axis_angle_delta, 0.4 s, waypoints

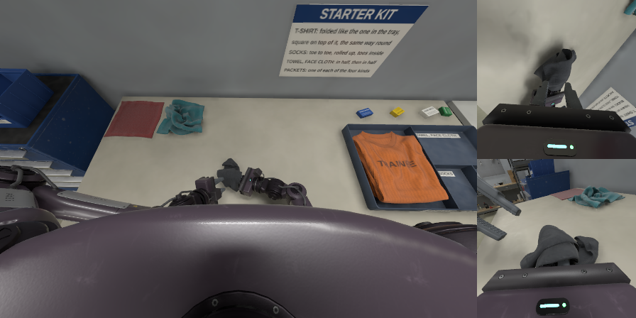R 368 40 47, 37 89 -28, 91 -40 -6, 4. L 307 69 115, 58 -38 -72, 81 13 57, 32. Base. Head 0 63. Camera 116 1 713, 45 0 -89, 0 -100 0

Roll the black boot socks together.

right position: 0.0 0.0 0.0; rotation: -0.10 0.56 0.82 0.2; gripper: 0.2
left position: 1.4 0.3 1.8; rotation: 0.14 0.97 -0.18 9.9
base: 0.0 0.0 0.0
head: 0.1 0.0
